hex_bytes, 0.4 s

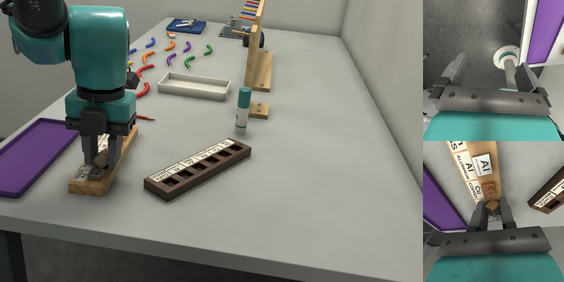R -146 344 602, 0 100 0, 100 0 -8, 27. L -458 182 727, 0 100 0, 88 0 -47, 94. Camera 384, 4 45 89, 100 -8 0

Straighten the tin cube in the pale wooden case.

7F37757DB99A806818FFF800800800800800800000
